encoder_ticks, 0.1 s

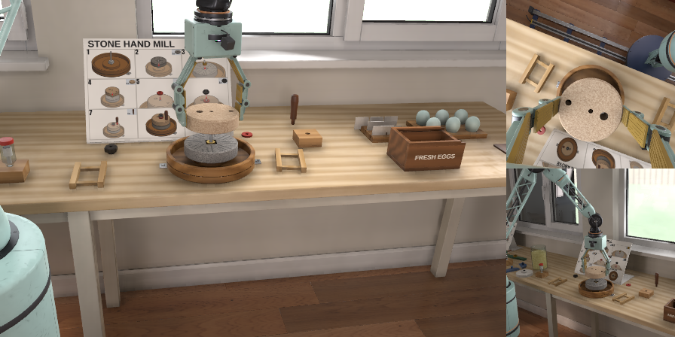R joints 48 26 116 1 38 -62, 464 -478 134, 0 1 -100, -24 97 1, 139. Torso joints 7. Base. Camera -761 -343 586, 88 -18 -43, -18 -98 4
2594,2345,3372,2055,2481,1340,139,7,0,0,2048

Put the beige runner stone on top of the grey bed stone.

2594,2347,3373,2055,2478,1341,129,7,0,0,2048
